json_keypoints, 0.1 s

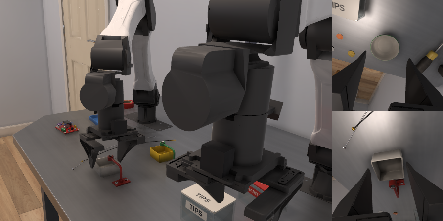R 363 -97 27, 7 12 -99, -98 20 -5, 66. L 400 296 124, 1 0 -100, -5 100 0, 75. Camera 721 465 367, -67 -68 -31, -72 70 3
{"right": {"points": [354.3, -112.0, 145.9, 404.9, -105.9, 29.1, 321.1, -88.9, 25.1]}, "left": {"points": [398.0, 295.4, 244.2, 397.5, 343.1, 124.3, 402.1, 248.2, 124.1]}}

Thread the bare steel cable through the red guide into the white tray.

{"right": {"points": [357.0, -121.2, 166.8, 409.2, -115.4, 50.7, 325.8, -96.2, 45.8]}, "left": {"points": [397.9, 295.3, 244.1, 397.4, 343.1, 124.2, 401.9, 248.2, 124.0]}}
